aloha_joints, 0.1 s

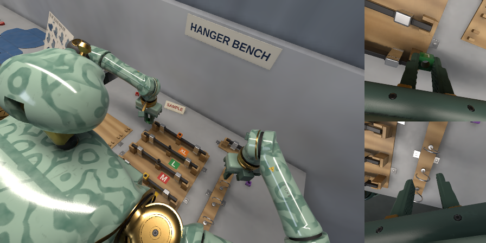R joints 109 80 -82 128 -124 127 -27, 374 -351 211, 0 0 -100, 51 -86 0, 36. L joints 111 28 -104 110 123 -94 117, 445 89 116, -1 1 -100, -14 99 1, 21. Torso joints 266. Base. Camera 49 -261 751, 59 26 -76, 54 -83 14
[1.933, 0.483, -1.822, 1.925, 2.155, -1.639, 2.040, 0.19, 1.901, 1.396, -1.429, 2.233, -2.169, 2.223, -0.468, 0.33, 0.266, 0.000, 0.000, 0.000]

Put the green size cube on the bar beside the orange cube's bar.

[1.942, 0.307, -1.803, 1.865, 2.179, -1.620, 2.090, 0.00, 1.901, 1.397, -1.428, 2.232, -2.168, 2.222, -0.468, 0.33, 0.266, 0.000, 0.000, 0.000]
